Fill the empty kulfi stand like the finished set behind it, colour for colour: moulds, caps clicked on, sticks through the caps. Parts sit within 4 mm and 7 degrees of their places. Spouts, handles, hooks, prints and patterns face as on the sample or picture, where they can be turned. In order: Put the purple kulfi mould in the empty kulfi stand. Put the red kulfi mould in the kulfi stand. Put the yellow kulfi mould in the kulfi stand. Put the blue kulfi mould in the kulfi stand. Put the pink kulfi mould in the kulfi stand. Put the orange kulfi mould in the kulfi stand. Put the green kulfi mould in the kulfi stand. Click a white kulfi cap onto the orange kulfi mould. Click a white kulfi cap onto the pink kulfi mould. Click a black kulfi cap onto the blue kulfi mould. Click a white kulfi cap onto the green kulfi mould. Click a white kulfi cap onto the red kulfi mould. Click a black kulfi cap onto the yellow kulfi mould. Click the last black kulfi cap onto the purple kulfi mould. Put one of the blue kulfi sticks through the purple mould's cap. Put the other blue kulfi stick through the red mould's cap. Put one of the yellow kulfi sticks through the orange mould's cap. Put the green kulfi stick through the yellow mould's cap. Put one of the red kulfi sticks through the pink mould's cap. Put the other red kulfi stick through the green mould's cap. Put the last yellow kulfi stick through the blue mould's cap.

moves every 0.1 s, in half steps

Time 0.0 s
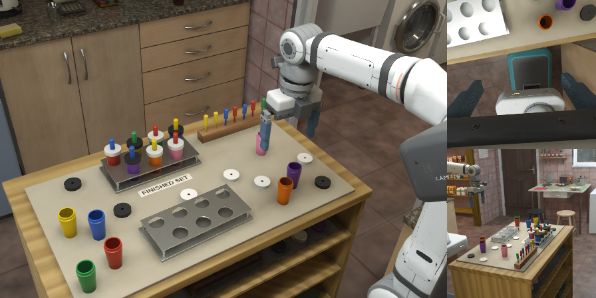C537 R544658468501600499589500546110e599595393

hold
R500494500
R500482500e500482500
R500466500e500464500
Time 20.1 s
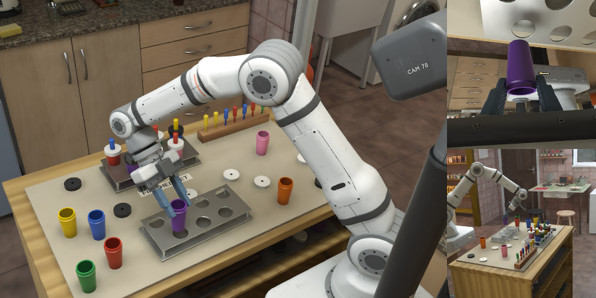C537 R487695449551575457564500576040e527600441

hold
R500500500
R500502500
R502512507503500503500
R505528515506500506500
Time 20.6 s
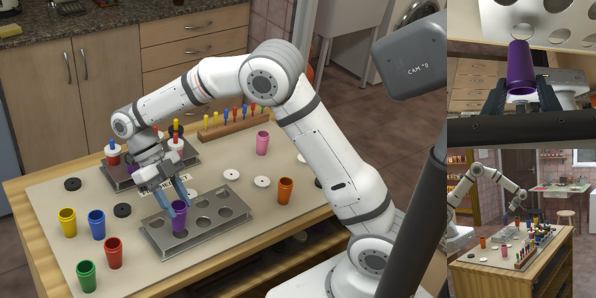C537 R487697450550576458564500576040e527600441

R505546515
R502560507
R499554502502500501500
R500536500
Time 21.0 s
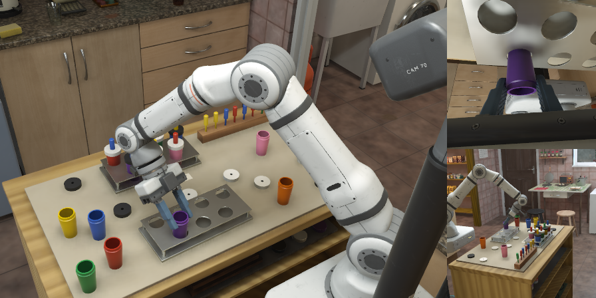C537 R487708451549577459564500576040e524603443

R500518500
R500510500500500500510
hold
hold
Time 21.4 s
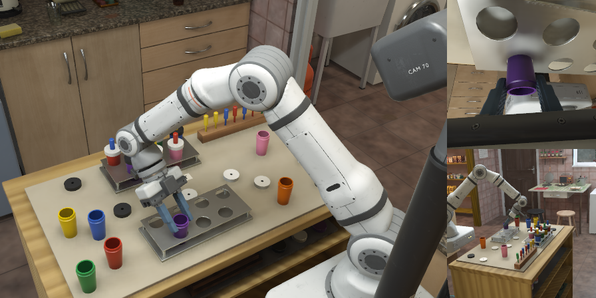C537 R487710451549577459564500576045e523604443

hold
hold
hold
hold
R500480500
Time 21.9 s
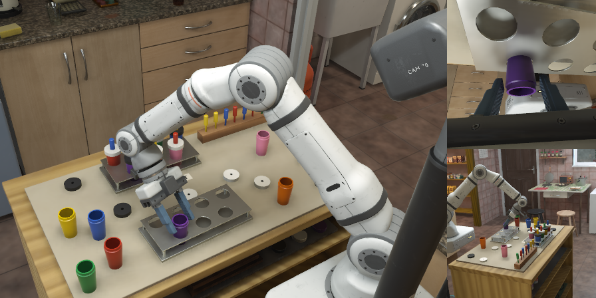C537 R487710451549577459564499576050e523604443

R501462498
R497458497501500503500
R488466492505502504500
R464476481511506510500
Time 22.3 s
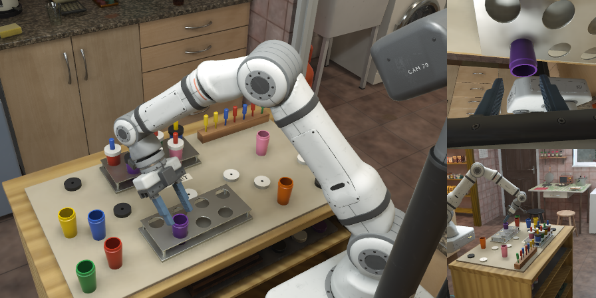C537 R485702450546580461565499576050e526600441

R444486472517510517507
R435492467522512522500
R437496469524512523500
R438496472526514524500
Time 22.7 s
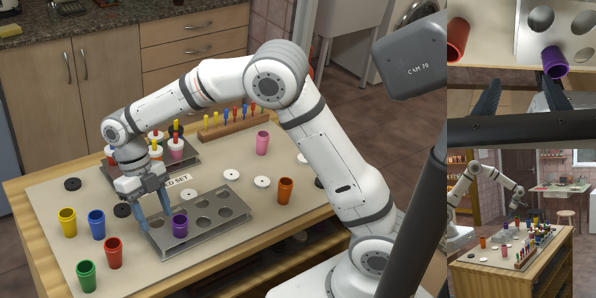C537 R474700444532590470571498570057e528597434

R440498473526514524500
R440500473525514526500
R440502473525514526500
R437504469526512524500
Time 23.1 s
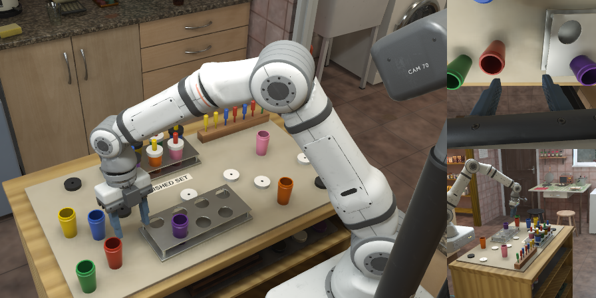C537 R459701438511599488579498561057e530594427

R435508469524512523500
R447514475517510517500
R467518486511506510500
R485514495
